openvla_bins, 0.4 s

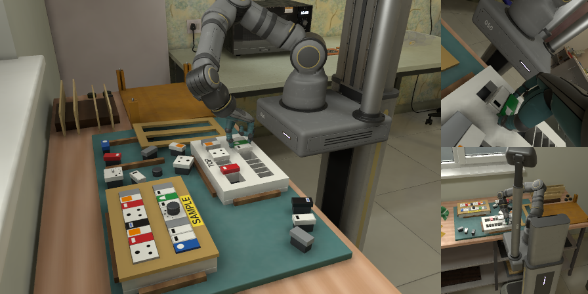R 54 -12 1005, 0 88 47, 94 -17 31, 24, tips 13 14 104, 13 63 105, 5 38 53. Base. Camera 1321, 0 -89 -46

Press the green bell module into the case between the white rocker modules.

128 127 128 128 128 128 35 125 99 138 124 154 138 128 128 128 128 128 128
